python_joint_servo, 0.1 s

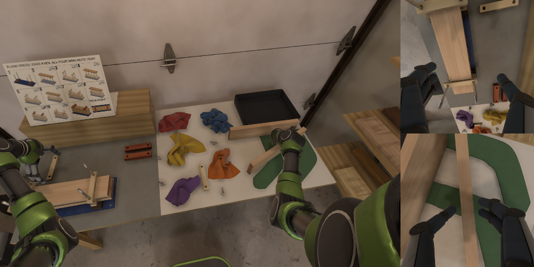R joints 32 19 65 29 -46 103, 610 -539 108, 17 -39 -91, -92 -40 0, 40, tips 0 -29 146, 12 28 147, -12 28 147. L joints 36 29 77 30 -80 131, 602 528 250, 0 0 -100, 96 -26 0, 112, tips 0 65 145, 12 -64 147, -12 -64 147. Torso joints 779. Base. Camera 109 -14 977, 60 -11 -79, -18 -98 0
right.servo_j([0.551, 0.338, 1.142, 0.501, -0.801, 1.794])
right.gripper.move(0.040)
right.move_thumb(0.000, -0.029, 0.146)
right.move_index(0.012, 0.028, 0.147)
right.move_middle(-0.012, 0.028, 0.147)
left.servo_j([0.626, 0.512, 1.352, 0.532, -1.401, 2.282])
left.gripper.move(0.112)
left.move_thumb(0.000, 0.065, 0.145)
left.move_index(0.012, -0.064, 0.147)
left.move_middle(-0.012, -0.064, 0.147)
torso.move(0.779)
base.move(0.000, 0.000, 0.000)

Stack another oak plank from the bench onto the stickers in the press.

right.servo_j([0.551, 0.355, 1.049, 0.539, -0.736, 1.740])
